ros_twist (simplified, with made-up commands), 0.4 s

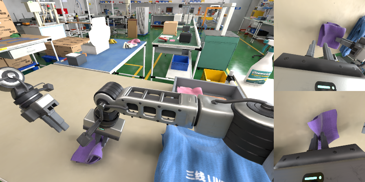R 323 235 58, -5 27 -96, -16 95 28, 11. L 306 378 91, 6 -52 -85, 9 -85 52, 26. Base. Head 20 34. Camera 123 30 447, 77 28 -57, 34 -94 0

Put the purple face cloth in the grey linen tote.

right_twist: {linear: {x: -0.001, y: 0.006, z: 0.075}, angular: {x: 0.14, y: 0.02, z: 0.00}}
right_gripper: {position: 0.006}
left_twist: {linear: {x: 0.000, y: 0.000, z: 0.000}, angular: {x: 0.00, y: 0.00, z: 0.00}}
left_gripper: {position: 0.026}
cmd_vel: {linear: {x: 0.000, y: 0.000}, angular: {z: 0.000}}
head: {pan: 0.00, tilt: 0.00}
